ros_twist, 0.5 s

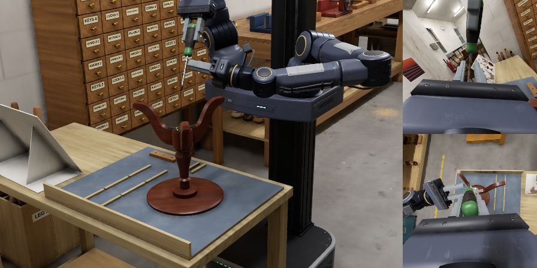R 463 -14 511, 57 18 -80, 17 -98 -10, 29. L 505 27 441, 23 -96 14, -76 -27 -59, 20. Base. Camera 1725 1027 848, -72 -58 -37, -62 79 -3

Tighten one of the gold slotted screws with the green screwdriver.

right_twist: {linear: {x: 0.043, y: 0.002, z: -0.027}, angular: {x: -0.74, y: 0.18, z: 1.12}}
right_gripper: {position: 0.000}
left_twist: {linear: {x: 0.001, y: 0.004, z: -0.038}, angular: {x: 0.06, y: 0.46, z: 0.22}}
left_gripper: {position: 0.020}
cmd_vel: {linear: {x: 0.000, y: 0.000}, angular: {z: 0.000}}
